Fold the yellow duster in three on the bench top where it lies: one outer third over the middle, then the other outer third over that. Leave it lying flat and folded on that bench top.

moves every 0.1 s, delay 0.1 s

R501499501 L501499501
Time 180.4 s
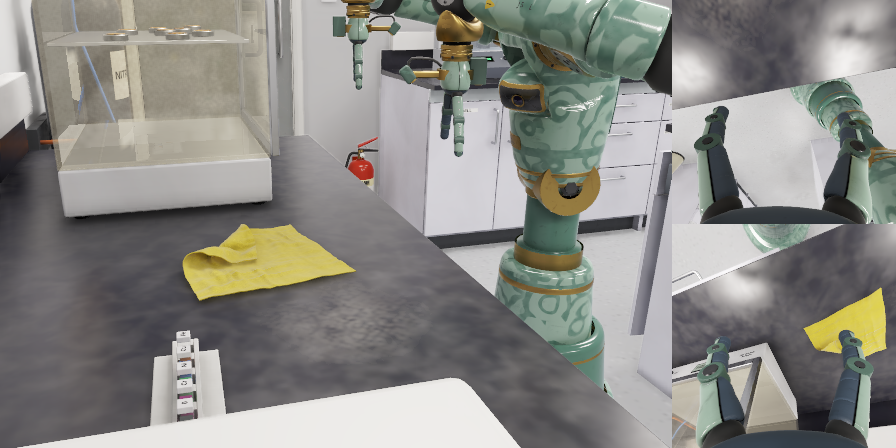C519 R507528514500600500500500400083t500451596i500549597e521493575 L533539445500600500500500600083t500550596i500451597e585510412

hold
L501500501
L501500501501499500500
L501501501502498500500
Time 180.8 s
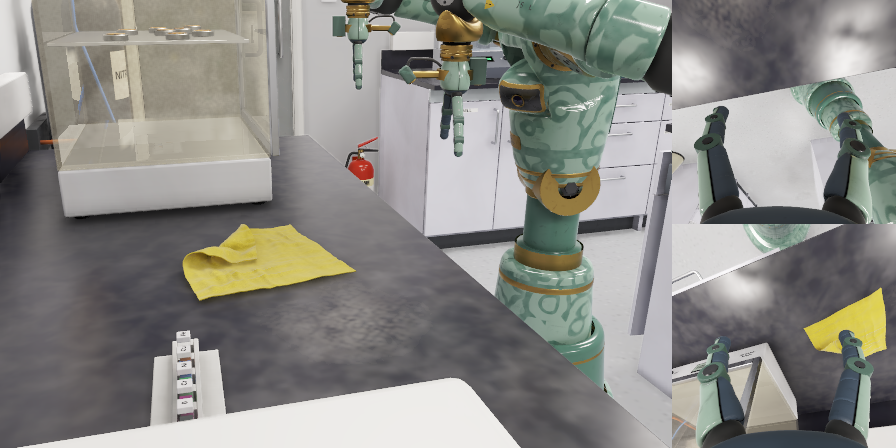C519 R507528514500600500500500400083t500451596i500549597e521493575 L533539445500600500500500600083t500550596i500451597e585510412

L501502501503497500500
L500504502503496499500
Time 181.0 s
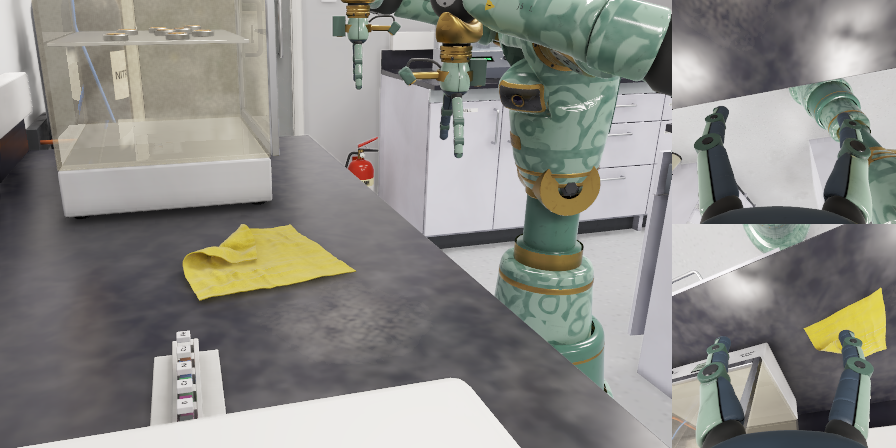C519 R507528514500600500500500400083t500451596i500549597e521493575 L533539445500600502499498600083t500550596i500451597e585511412

Re499501499 L500505502504496499500e499505500
L500505502505495499500e500508501
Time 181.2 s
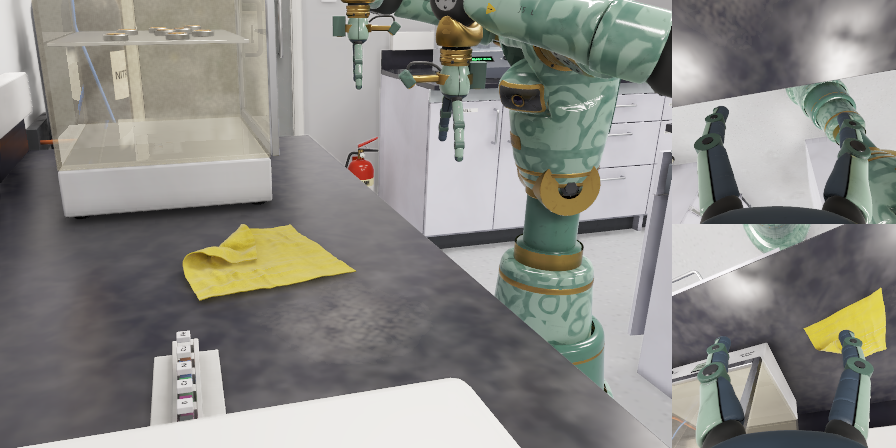C519 R507528514500600500500500400083t500451596i500549597e521493575 L533540445501600504496496600083t500550596i500451597e586511412

L499506503506495499500e500509501
L498507505506495498500e497508501
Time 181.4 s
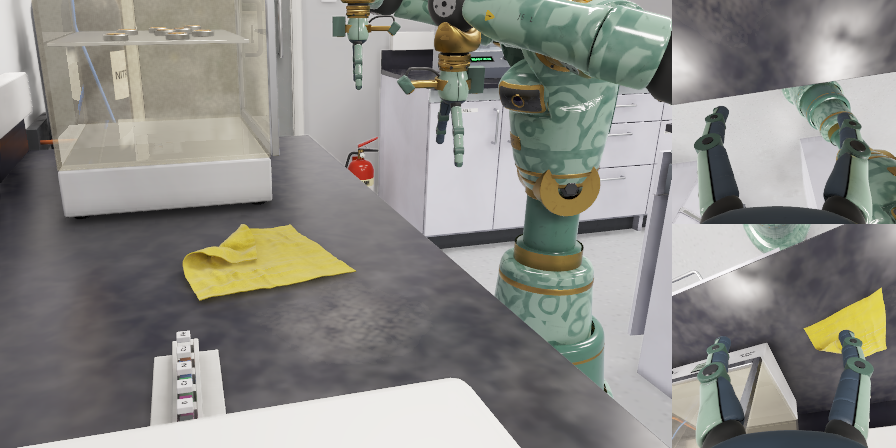C519 R507528514500600500500500400083t500451596i500549597e521494575 L533541445501600508492492599083t500550596i500451597e586513412

L498508506507494498500e497507501
L497509507508494498500e498509501
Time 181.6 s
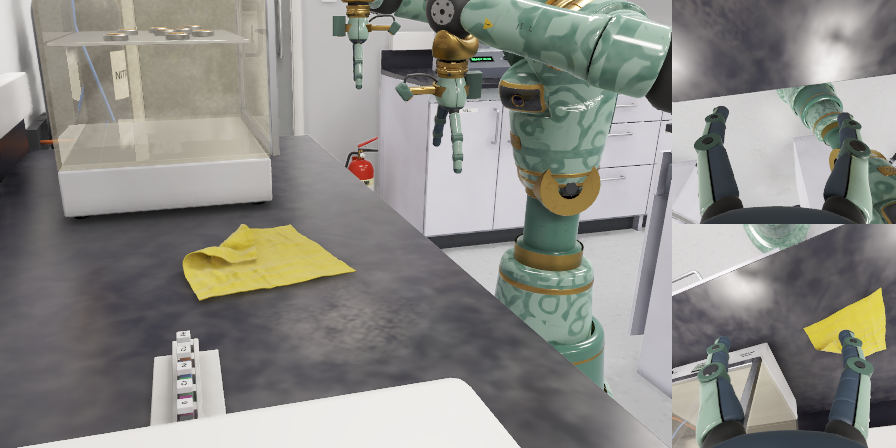C519 R507528514500600500500500400083t500451596i500549597e521493575 L532543446502599512488488599083t500550596i500451597e586515412

L496510508509494498500e496511502
L495510510509494497500e493509502
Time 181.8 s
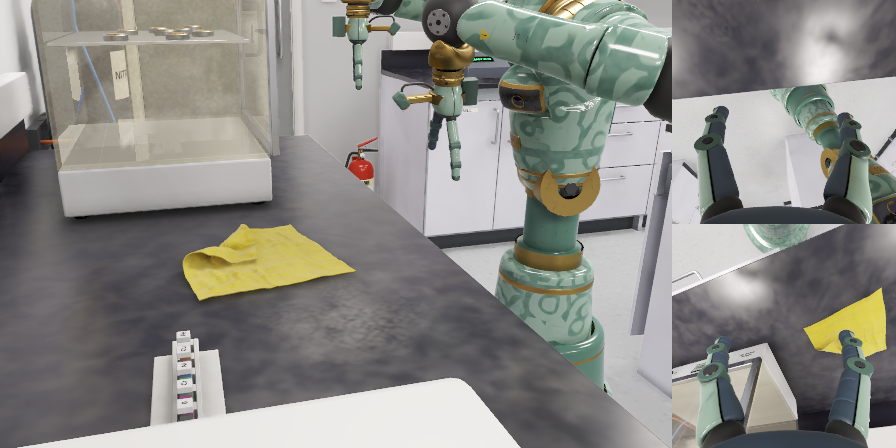C519 R507528514500600500500500400083t500451596i500549597e521493575 L531545447503598518484482597083t500550596i500451597e585517412

L495511513509495497500e493511502
L493510515509495497500e490511503
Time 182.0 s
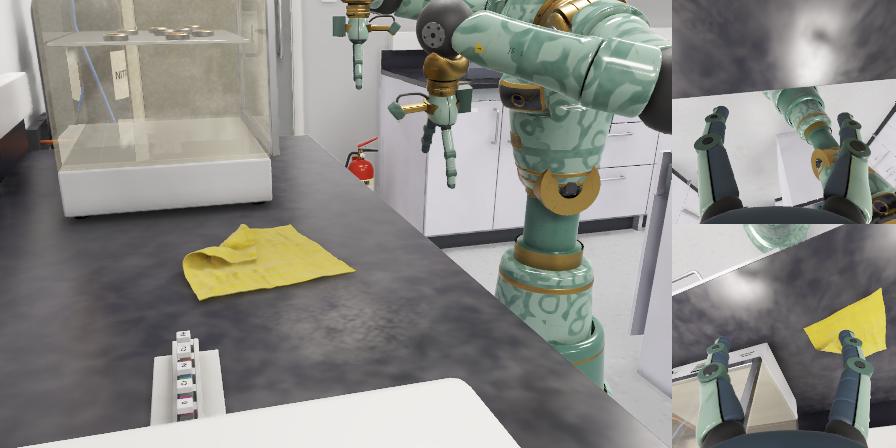C519 R507528514500600500500500400083t500451596i500549597e521493575 L530548450504596527478475594083t500550596i500451597e583521413

L492510517509496496500e488511503
L492510518508497496500e485509504
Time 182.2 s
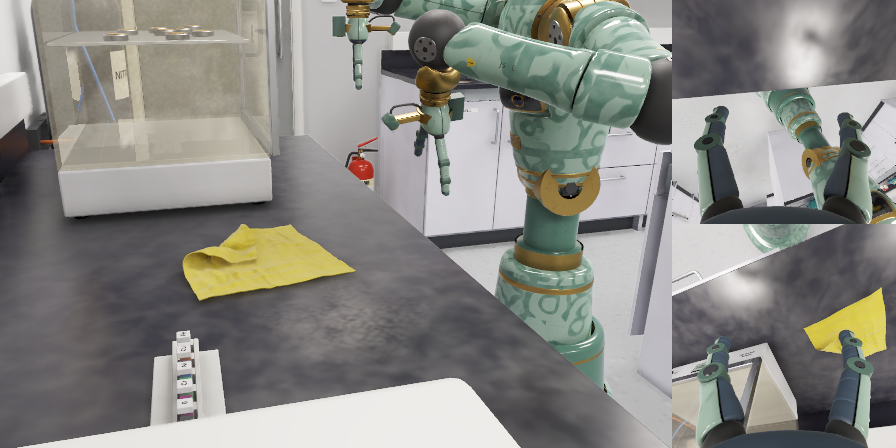C519 R507528514500600500500500400083t500451596i500549597e521493575 L528550452505595532475470592083t500550596i500451597e582522413

L491510520508498496500e484508504
L491509522507498495500e481508505
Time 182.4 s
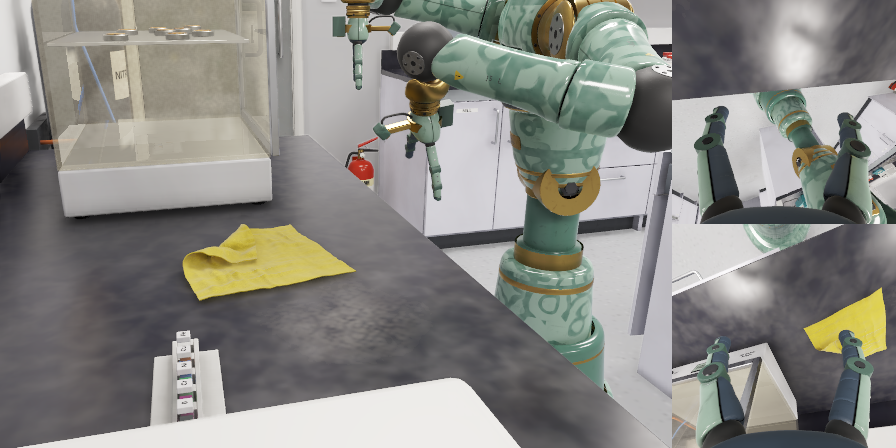C519 R507528514500600500500500400083t500451596i500549597e521493575 L526552456507592538472465589083t500550596i500451597e579524414

L491508523506498495500e479507506
L490507523504499495500e477505507
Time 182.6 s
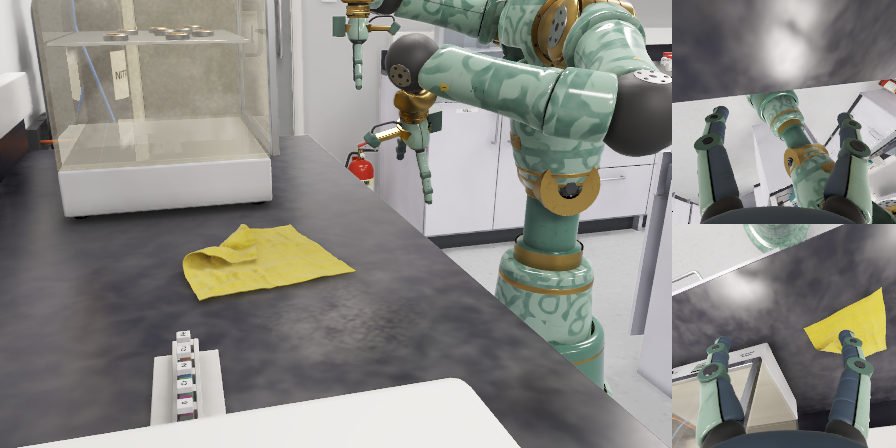C519 R507528514500600500500500400083t500451596i500549597e521493575 L524554461509590543469461587083t500550596i500451597e576526415

L490506523503500495500e475502508
L490505522502500495500e475499508
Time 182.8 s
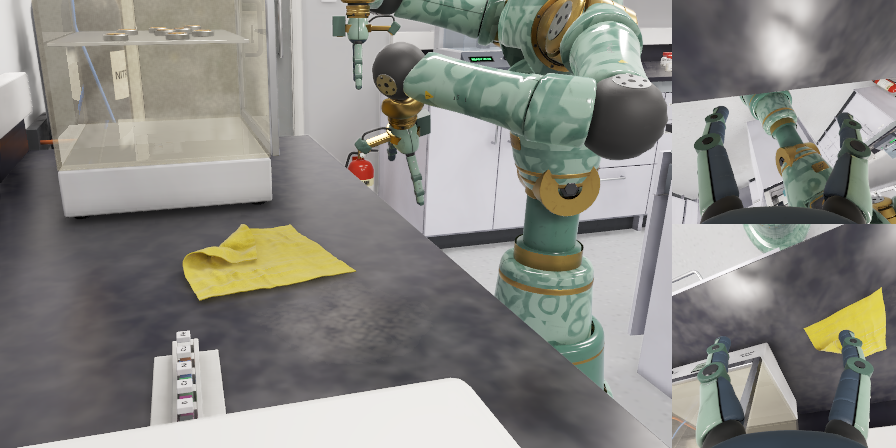C519 R507528514500600500500500400083t500451596i500549597e521493575 L521556465512588547467459585083t500550596i500451597e571526416

L491505521500500496500e476496508
L491504518498500496500e476493508
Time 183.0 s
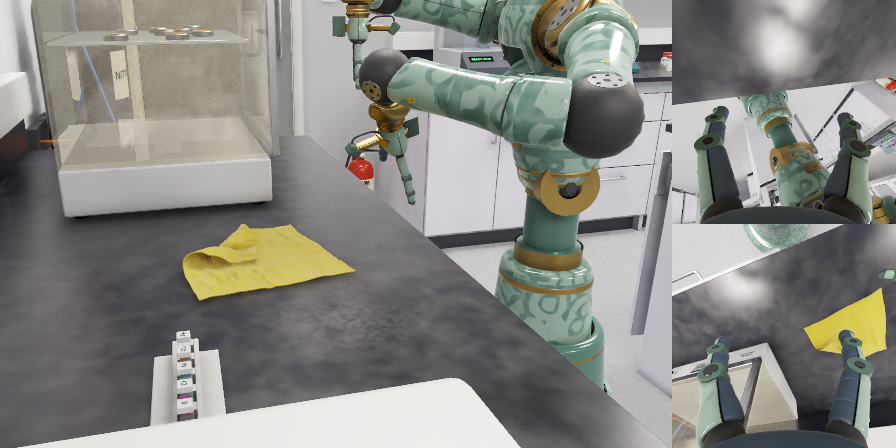C519 R507528514500600500500500400083t500451596i500549597e521493575 L519557470516586548465459584083t500550596i500451597e566526417

L492504515496500496500e476489508
L492503512495499497500e479487507
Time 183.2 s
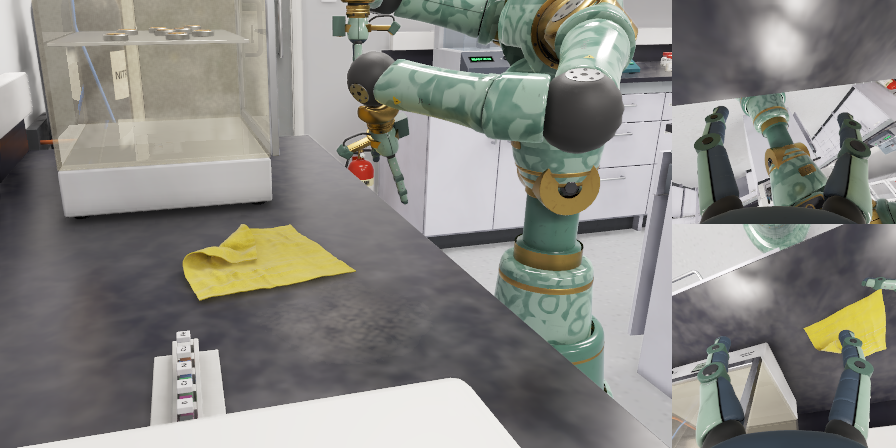C519 R507528514500600500500500400083t500450596i500549597e521493575 L516558474518586547464461585083t500550596i500451597e561525419

L492503508493498497500e480484507
L492502504492498498500e482483507
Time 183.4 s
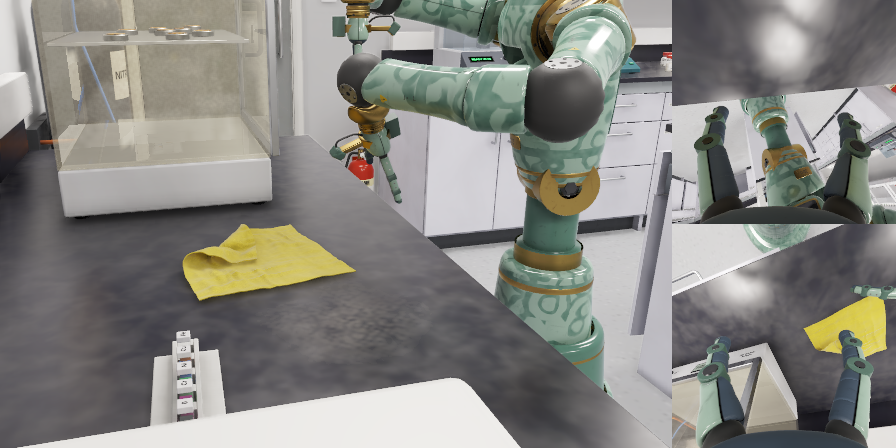C519 R507528514500600500500500400083t500450596i500549597e521493575 L514559476520587544463465586083t500550596i500451597e557522420

L491501500491497498500e485480506
L492501497491497499500e487480506
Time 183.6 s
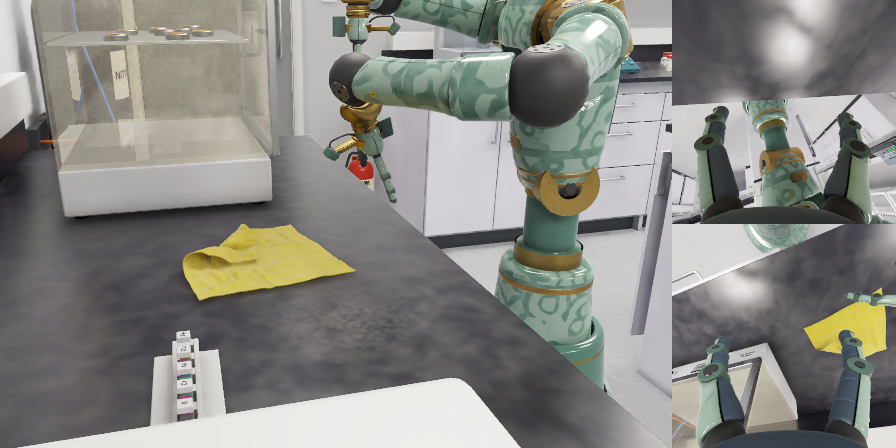C519 R507528514500600500500500400083t500451596i500549597e521493575 L512560477521589539461471587083t500550596i500451597e553518421

L492500493491496500500e490479505
L492499491490495500500e491478505
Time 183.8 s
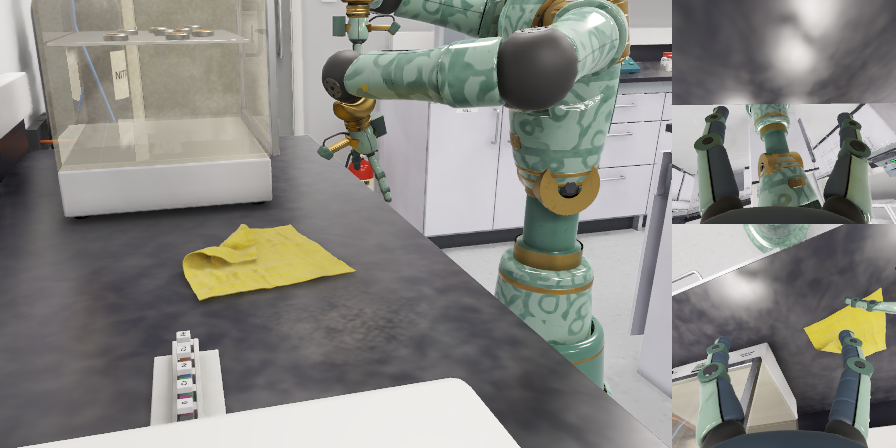C519 R507528514500600500500500400083t500451596i500549597e521493575 L510560476522591534458477588083t500550596i500451597e550514422

L492498488490494500500e492479505
L492497487491494501500e494481504
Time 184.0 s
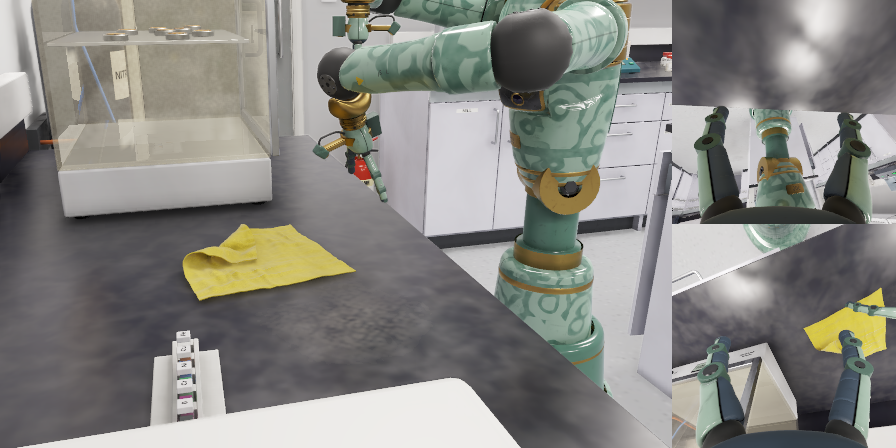C519 R507528514500600500500500400083t500450596i500549597e521493575 L508560474520594528455483588083t500550596i500451597e549509423

Re500500499 L493495486492494502500e496481504
L494495486492495501500e496482505
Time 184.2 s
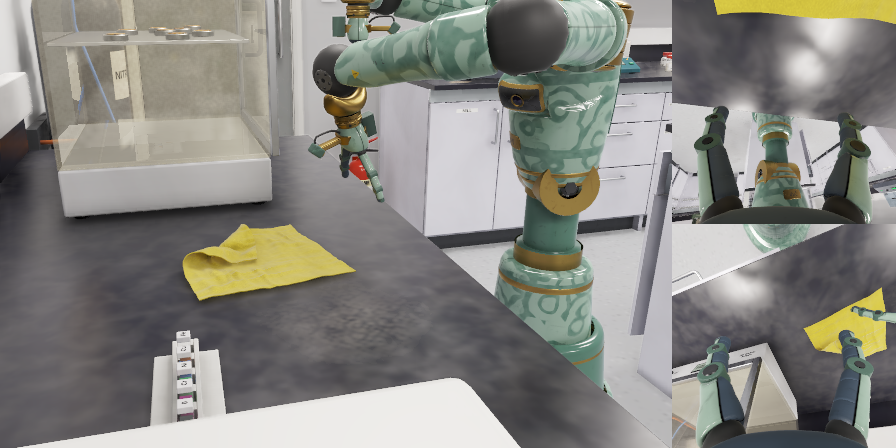C519 R507528514500600500500500400083t500450596i500549597e521493575 L506560471519595523451489587083t500550596i500451597e548505424

L495495486493495501500e499485503
L496495487494495502500e499487503
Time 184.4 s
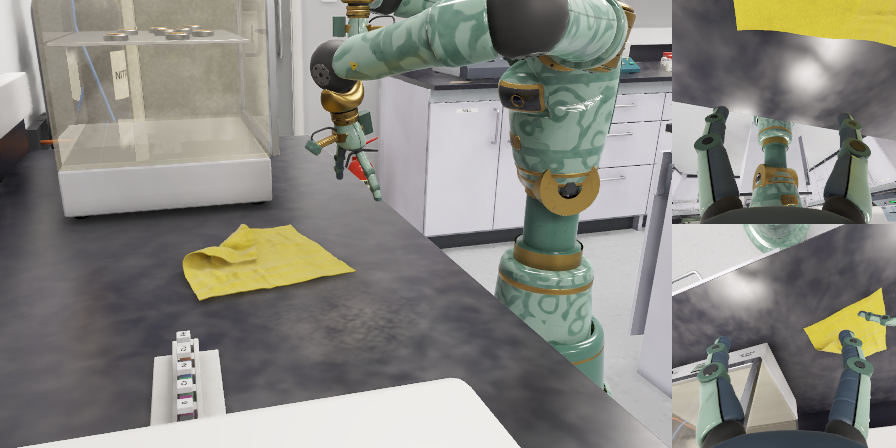C519 R507528514500600500500500400083t500451596i500549597e521493575 L505559467518597518448493585083t500550596i500451597e548501424

L497496489495496502500e499489503
L498496491496497501500e498493503
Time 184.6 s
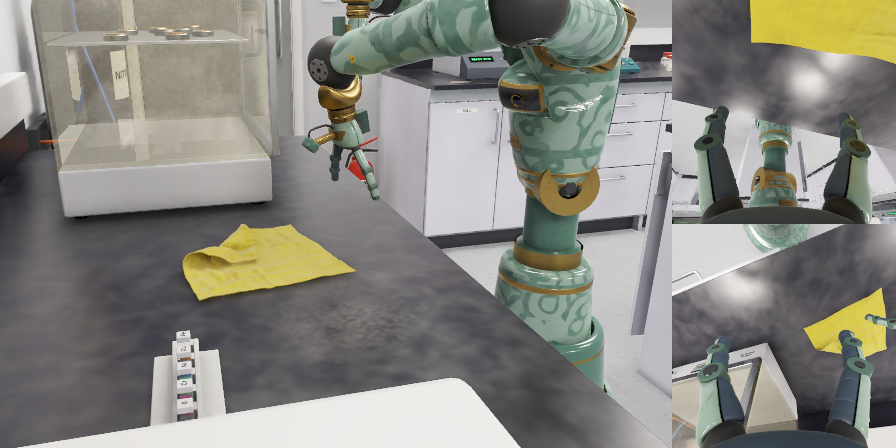C519 R507528514500600500500500400083t500451596i500549597e521493575 L504558464516598514445497583083t500550596i500451597e548498425

L499496494497497501500e499495502
L500497496e499495502
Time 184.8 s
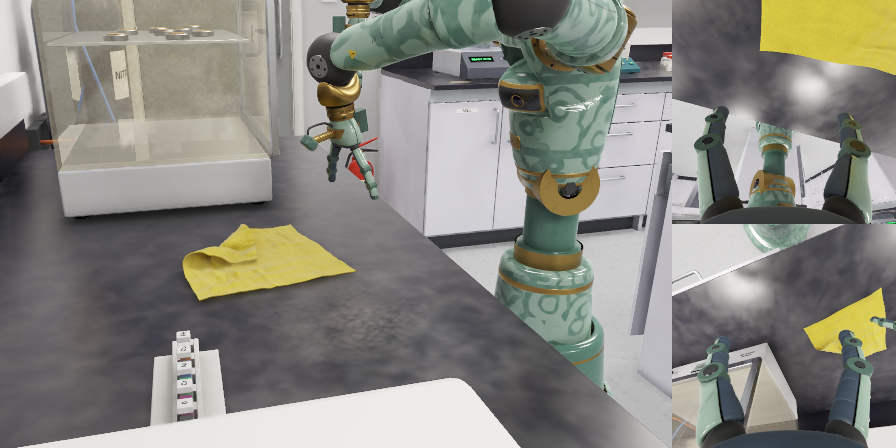C519 R507528514500600500500500400083t500451596i500549597e521493575 L503557462515598512443499582083t500550596i500451597e548496425

L500498499499499500500e498498502
hold
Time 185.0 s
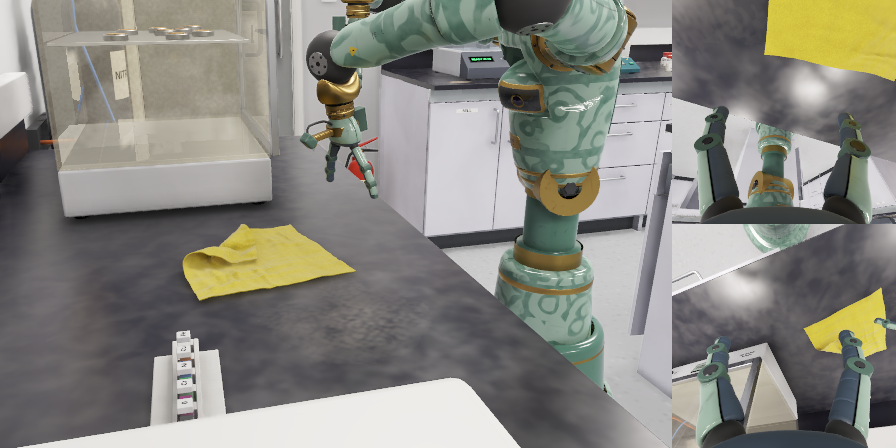C519 R507528514500600500500500400083t500450596i500549597e521493575 L503557461514598511441499581083t500550596i500451597e549495425

hold
hold
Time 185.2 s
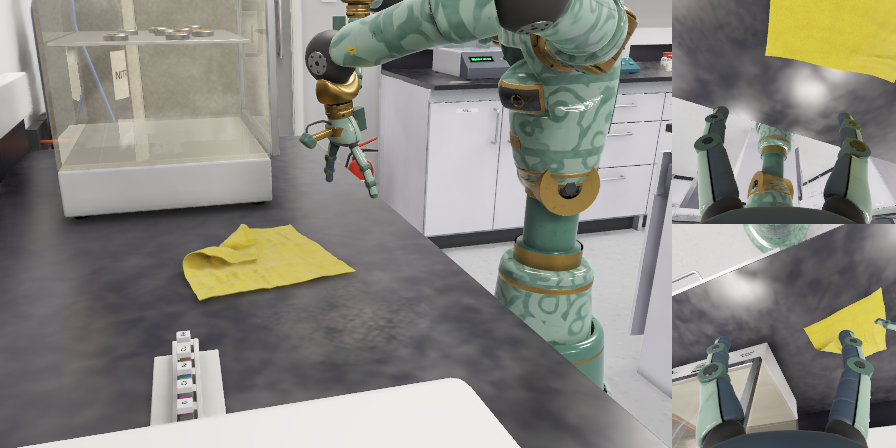C519 R507528514500600500500500400083t500450596i500549597e521493575 L502557460514598510441500581083t500550596i500451597e548495425

hold
L502499501
L503498502
hold
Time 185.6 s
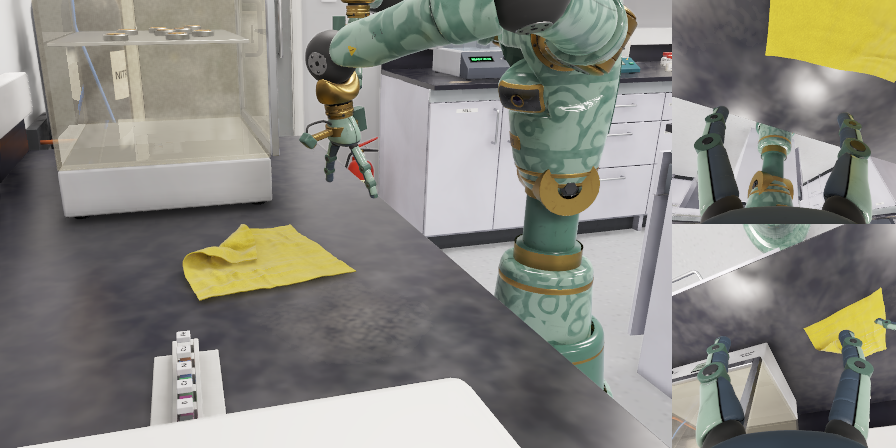C519 R507528514500600500500500400083t500450596i500549597e521493575 L503557461514598510441500581083t500550596i500451597e548495425

hold
L500500502t500499500i500501500
L495503504t500490500i500512500
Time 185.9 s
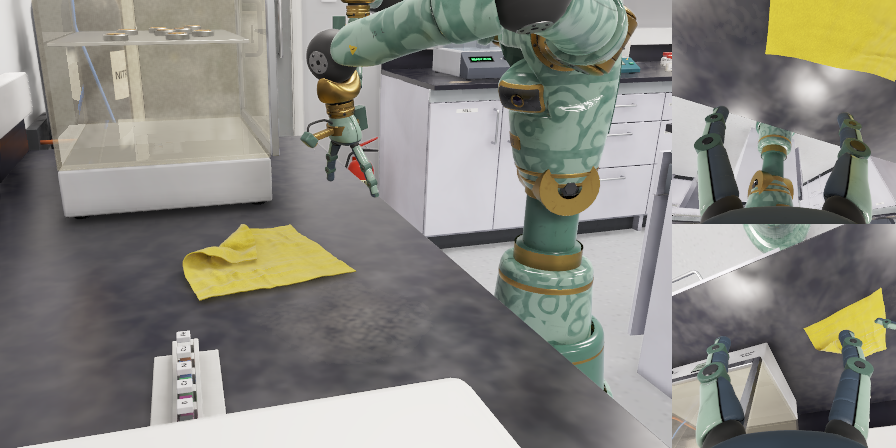C519 R507528514500600500500500400083t500450596i500549597e521493575 L503557461514598510441500581083t500550596i500451597e548495425

L490507507t500488500
L484511511t500489500i500511500
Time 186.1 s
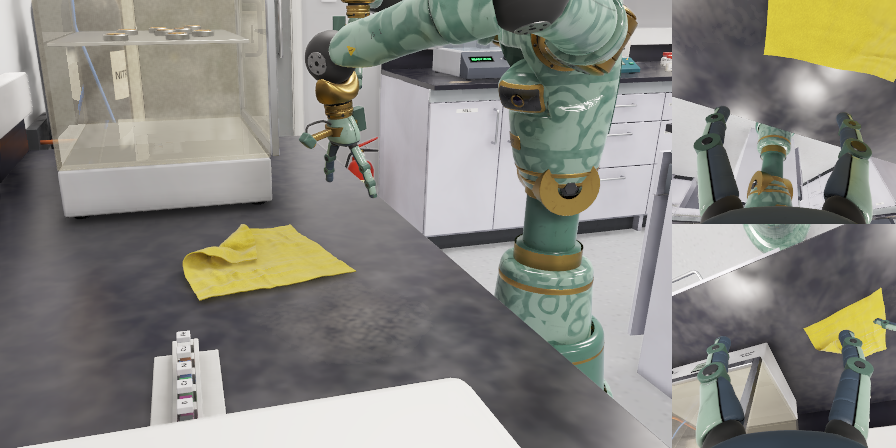C519 R507528514500600500500500400083t500450596i500549597e521493575 L502557461514598510441500581083t500547597i500454597e547495426

L480515513t500492499i500510499
L478518513t500494500i500511500
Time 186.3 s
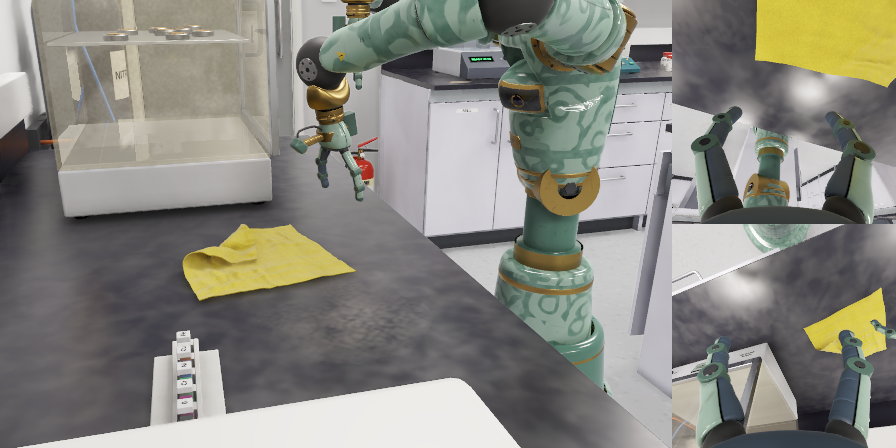C519 R507528514500600500500500400083t500450596i500549597e521493575 L498560463514598510441500581065t500538597i500462597e544496428

L479519513t500495500i500511500
L480520513t500495500i500505500
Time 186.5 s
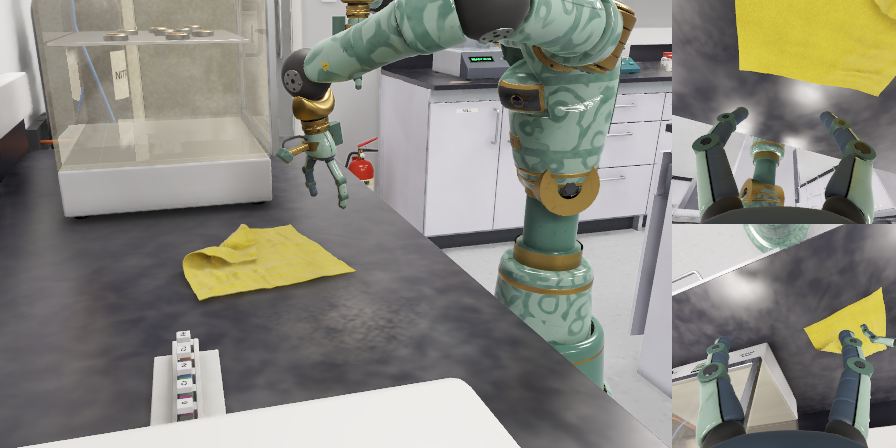C519 R507528514500600500500500400083t500450596i500549597e521493575 L493564466514598510441500581055t500534596i500468597e539498433

L482521512t500494500i500505500
L485522510t500493500i500504500
